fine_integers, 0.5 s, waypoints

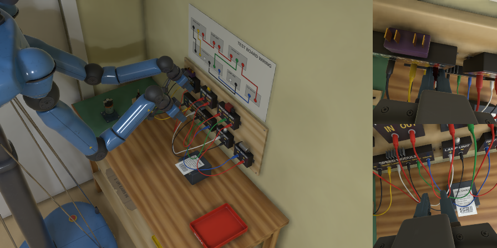R 621 -211 286, 57 0 -82, 0 -100 0, 22. L 770 -46 282, 58 0 -82, 0 -100 0, 10. Base. Camera -58 -1310 1437, 40 62 -68, 84 -54 0
62063,-21136,28579,-29944,-10,-9428,2211,76961,-4582,28153,29912,-11,9482,1021,0,0,0

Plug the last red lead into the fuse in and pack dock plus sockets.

61965,-21108,28655,-29942,-11,-9444,2211,76909,-4536,28207,29914,-11,9477,2221,-68,6,1
